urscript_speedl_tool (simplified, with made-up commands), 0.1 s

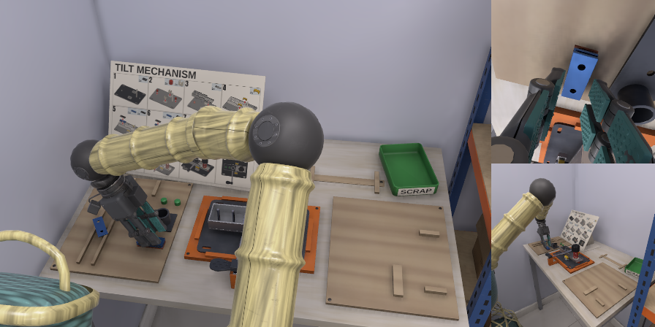R -257 925 813, 41 91 -9, 21 0 98, 30. Camera 967, -3 66 75, 100 4 0

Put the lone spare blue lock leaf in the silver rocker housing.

speedl(in_tool([0.102, 0.000, -0.127, 0.25, 0.29, 1.05]), a=5)
rq_move(187)
